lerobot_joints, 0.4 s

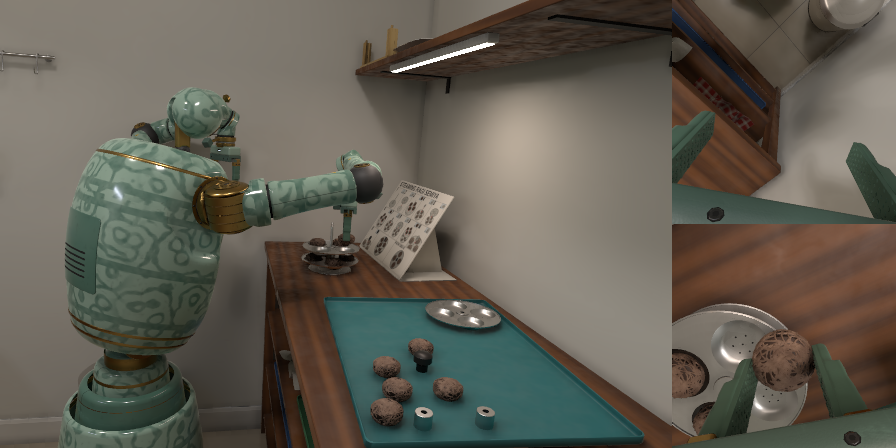R joints 120 35 -96 89 -116 114 62, 576 -184 132, -1 -1 -100, -72 -69 1, 46. L joints 143 57 -99 114 164 -128 105, 445 263 241, 0 0 -100, 0 100 0, 110. Torso joints 183. Base. Camera -511 -1144 450, 72 67 -19, 69 -72 6
{"right_j1.pos": 120.0, "right_j2.pos": 35.1, "right_j3.pos": -95.6, "right_j4.pos": 89.2, "right_j5.pos": -116.4, "right_j6.pos": 114.1, "right_j7.pos": 62.3, "right_grip.pos": 42, "left_j1.pos": 143.4, "left_j2.pos": 56.7, "left_j3.pos": -98.6, "left_j4.pos": 113.8, "left_j5.pos": 163.9, "left_j6.pos": -128.3, "left_j7.pos": 104.6, "left_grip.pos": 100, "t1.pos": 182.9, "forward.pos": 0.0, "left.pos": 0.0, "turn_left.pos": 0.0}

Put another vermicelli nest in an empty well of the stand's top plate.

{"right_j1.pos": 119.2, "right_j2.pos": 33.2, "right_j3.pos": -95.6, "right_j4.pos": 86.6, "right_j5.pos": -116.6, "right_j6.pos": 113.3, "right_j7.pos": 62.1, "right_grip.pos": 39, "left_j1.pos": 143.2, "left_j2.pos": 56.7, "left_j3.pos": -98.6, "left_j4.pos": 113.7, "left_j5.pos": 163.8, "left_j6.pos": -128.3, "left_j7.pos": 104.5, "left_grip.pos": 100, "t1.pos": 182.9, "forward.pos": 0.0, "left.pos": 0.1, "turn_left.pos": 0.0}
